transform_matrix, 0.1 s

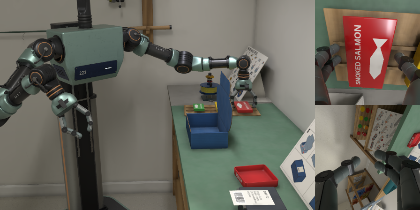R 522 -300 187, 46 33 -82, 30 81 50, 25, tips 0 -22 146, 12 20 146, -12 20 146. L 462 695 39, 3 2 -100, -68 -73 -4, 97, tips 0 58 146, 12 -56 147, -12 -56 147. Base. Camera 1588 -853 664, -73 61 -31, 65 76 -2
right matrix: -0.832 0.305 0.463 0.522 0.481 0.812 0.330 -0.300 -0.275 0.498 -0.823 0.187; gripper: 0.025; thumb: 0.000 -0.022 0.146; index: 0.012 0.020 0.146; middle: -0.012 0.020 0.146
left matrix: 0.733 -0.679 0.033 0.462 -0.680 -0.733 0.024 0.695 0.008 -0.040 -0.999 0.039; gripper: 0.097; thumb: 0.000 0.058 0.146; index: 0.012 -0.056 0.147; middle: -0.012 -0.056 0.147
base: 0.000 0.000 0.000

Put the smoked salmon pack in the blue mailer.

right matrix: -0.832 0.304 0.464 0.521 0.481 0.812 0.331 -0.300 -0.276 0.499 -0.822 0.188; middle: -0.012 0.021 0.146
left matrix: 0.733 -0.680 0.027 0.461 -0.680 -0.732 0.029 0.696 0.001 -0.040 -0.999 0.035; gripper: 0.098; index: 0.012 -0.057 0.146; middle: -0.012 -0.057 0.147
base: 0.000 0.000 -0.001
